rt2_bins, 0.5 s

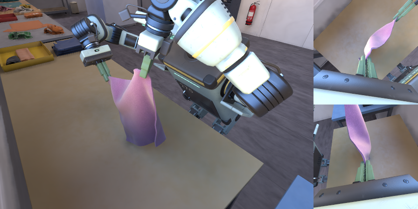R 531 -98 275, -4 67 -74, 100 8 1, 3. L 500 127 384, 20 -22 -96, -82 -57 -4, 4. Base. Camera 750 516 626, -48 -63 -61, -80 60 0

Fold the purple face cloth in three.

0 104 113 159 81 118 116 255 118 129 116 121 123 75 249 128 128 128
